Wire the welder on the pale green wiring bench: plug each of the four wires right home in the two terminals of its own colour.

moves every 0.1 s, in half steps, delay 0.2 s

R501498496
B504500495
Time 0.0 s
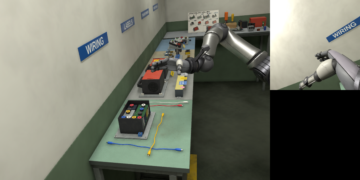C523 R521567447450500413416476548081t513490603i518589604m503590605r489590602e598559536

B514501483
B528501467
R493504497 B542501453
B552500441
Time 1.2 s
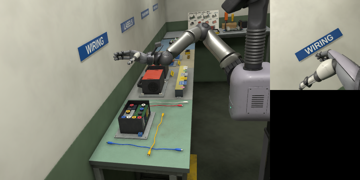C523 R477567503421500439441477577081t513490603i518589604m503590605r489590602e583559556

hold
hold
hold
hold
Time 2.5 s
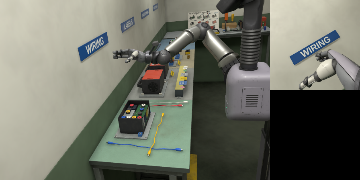C523 R477567505420500440442476578076t513490603i516589604m503567602r489575603e583559556

Rr502492471
Rm500499493
Rr500500495
R503500497501500498500t500506501i500494501r500500498
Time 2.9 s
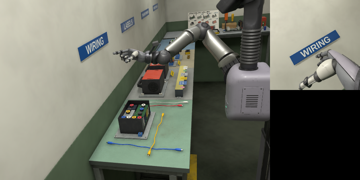C523 R477567505420500440442476578060t513490603i513588604m505537564r492534559e583559556

R509504493504500495500t500510499i500488494
R515514484507500488500t500512495i500488491
R518532471513498479500t500513488i500491488
R516554453518498471500t500511488i500492490
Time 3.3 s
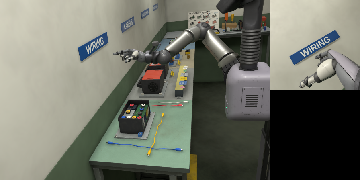C523 R477568505420502440442477578047t513497604i513577605m505537563r492534556e584558556

R514580437525496465500t501511491i501490494
R514598426527494459500t501511496i501490497
R516610422530488458500t500505499i500496498m500500499r500500499
R518616421528482457500t500501500i500498500m501500500r500500499
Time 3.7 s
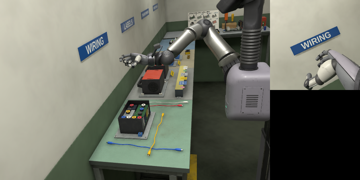C523 R480577498423521440437478574027t513512591i513565592m505537563r492534556e582552550

R522618423528476457500t500502499i500498500r500500499
R524620423527472459500r500500501
R526620424528470462500t500503499r500500501
R527622425527468463500t501509498i502490497m499500499r500500499
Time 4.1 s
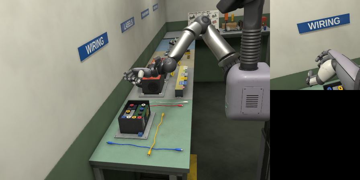C523 R483597485437547438425484564020t514516591i514561591m506537562r492534555e577548540

R529622427526468467500t500500501i500500501m499500500r500500499
R528624429524470471500t500499501i500502501r500500501
R528626429525472475500r500500501
R527628431523476479500
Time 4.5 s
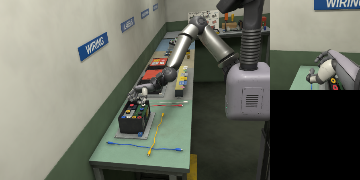C523 R488618473459567438413492548013t514521590i515557591m505537562r492534555e568548531

R526628433522478483500
R527628437521482485500
R522624444518484488500
R520618454514488491500
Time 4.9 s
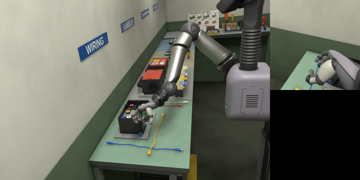C523 R493639462476579443406497535018t514518591i514560592m505537562r492534556e556555520

R515602467509492493500
R511584478506494496500
R507560488
R503540493
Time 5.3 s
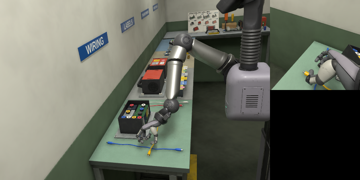C523 R496658456484584448404500529018t514518591i514560592m505537562r492534556e547565513

R501520496
R501508498502500501500
hold
hold
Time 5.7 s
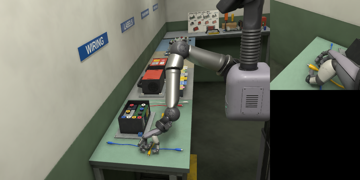C523 R497665454486585449404500528018t514518591i514560592m505537562r492534556e545570512

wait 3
R503498499
hold
hold
R501498498
hold
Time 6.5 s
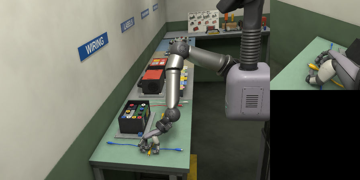C523 R497665454485585449404500528018t514518591i514560592m505537562r492534556e545569511

hold
R500500500
R499504502500498500500
R497506503
R497510503
R497510501498498499500
R500512500
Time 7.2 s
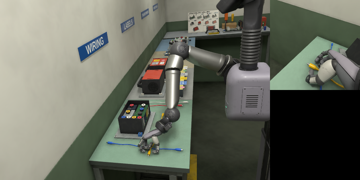C523 R497666455486585449404500527018t514518591i514560592m505537562r492534556e545570512

R500512500
R500512500
R501498498
Ri499500500
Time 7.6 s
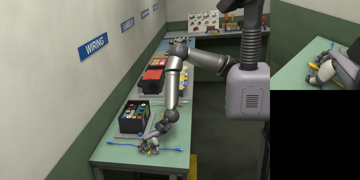C523 R496667455486584448403500526018t514518590i514560591m505537562r492534555e544572513

R501498498
hold
hold
hold
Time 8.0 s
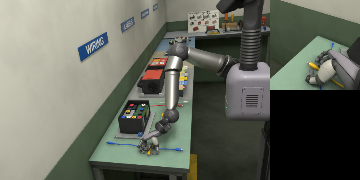C523 R496667455486585448403500526018t514518591i514560591m505537562r492534555e544571513

hold
R502500501502500501500t501505500i501495500
R504500501
hold
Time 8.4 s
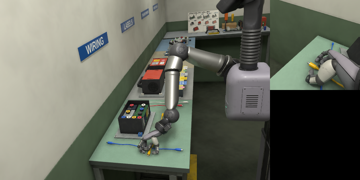C523 R496667455486585449403500526017t514519591i514559591m505537562r492534555e544571513

Ri500495500
Rt500502500i500495500
hold
Rt500503500i501495500
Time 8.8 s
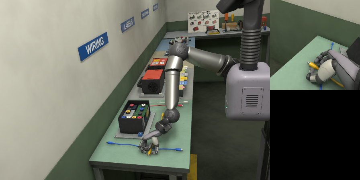C523 R497667455486585449403500526009t515524591i515553592m505537562r492534555e544571512

Rt500503500i501495500
Rt500503500i501495500
Rt499501500i500495500
Rt500502498i500497498
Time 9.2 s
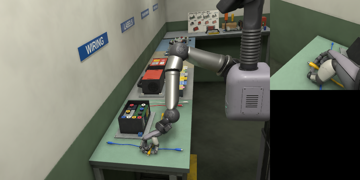C523 R497667455486585449403500526004t515526591i516548592m505537562r492534556e544571512

Rt501509495i502491494m500500498r500500498
Rt502516491i503486490m500500497
Rt502517491i503485490r500500497
R500498500t502516492m500500497
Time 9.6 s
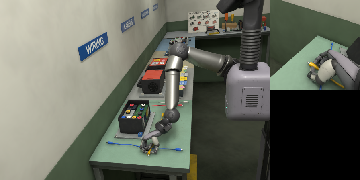C523 R497667455486585449403500526002t515527590i517546591m505537561r492534554e544571512

Rr500500498
Rm500500497r500500498
Rr500500498
Rt503517491i504484489m500500497r500500498
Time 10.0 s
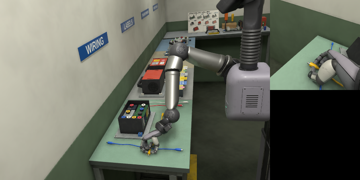C523 R497667455486585449403500526001t514528590i516546591m505537557r492534551e544571512

R503488499500498500500t503520488i504481486r500500498
R503476499500496500500t503521488m500500498r500500498
R507456503502486501500m500501498r500501498
R511438504506476500500t504521487
R516422508509462499500
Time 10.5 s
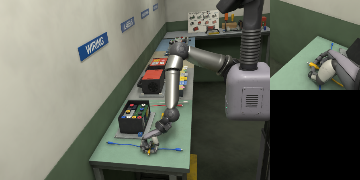C523 R497665455487585449403500525001t514528590i516546592m505537554r492534549e546568513

R520414508511450500500
R523410511513440501500i504481485r500501499
R527410513514436501500
R529412514514434503500
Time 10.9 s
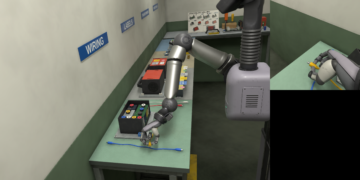C523 R500653457497587451400499504001t514528590i516546592m505538553r492535548e553557518

R529414514513432505500
R529416514513432505500
R529420514514432508500
R530422512513434510500
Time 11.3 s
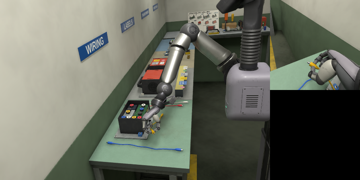C523 R505639459512591460406498467001t514528590i516546592m505538553r492536547e562551525

R532424511515434510500
R532426511516434513500
R534428511515434517500
R537432510514436519500
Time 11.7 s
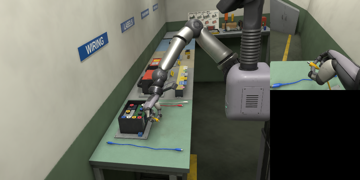C523 R510626462520595474425498434001t514528590i516546592m505538553r492536547e567549531

R539436511515436523500
R541440510513438527500
R544442509512440530500
R546446508511442532500
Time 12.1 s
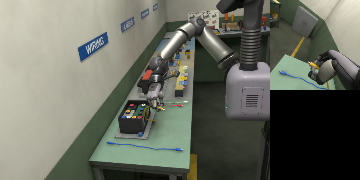C523 R515616464515598489453497412001t514528590i516546592m505538553r492536547e572548536

R548450508509444536500
R549456506507446542500
R551462507504446545500
R550468509501450548500
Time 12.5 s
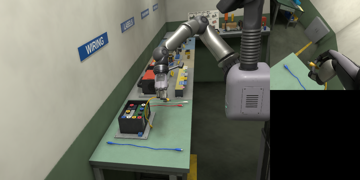C523 R522607466498600497485497401001t514528590i516546592m505538553r492536547e577548541

R545474511498452549500
R534482518493456551500
R519492523490458552500
R493508534487464555500
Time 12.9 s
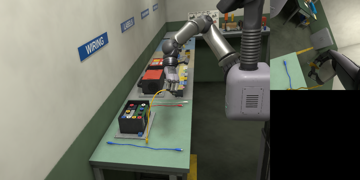C523 R529602468473596493515497401001t514528590i516546592m505538553r492536547e585550549

R466524547484470556500
R434544558482480555500
R407560567481490553500
R389572568484500547500
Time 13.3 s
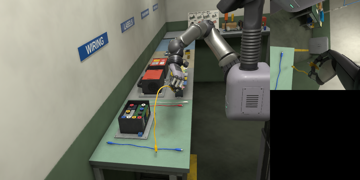C523 R527603474448582478535497406001t514528590i516546592m505538553r492536547e588562561

R381578567488506542500
R379582566490510537500
R380584564491512533500
R385584562492514531500
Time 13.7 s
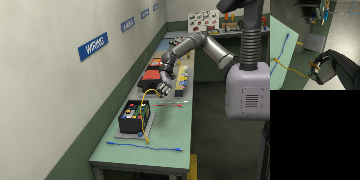C523 R508613484429564470537498407001t514528590i516546592m505538553r492536547e584577567

R394582557493514529500
R410576548494512526500
R427570538496508520500
R451556526499506514500
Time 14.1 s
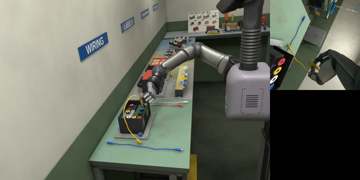C523 R489626495417549473531499405001t514528590i516546592m505538553r492536547e578592568

R471544514499504508500
R487526506
hold
hold
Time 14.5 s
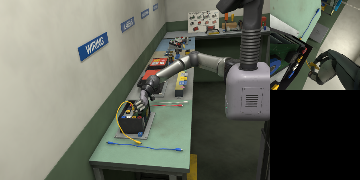C523 R481636499413542475528500404001t514528590i516546592m505538553r492536547e575601567

hold
R501500498499500502500
hold
hold
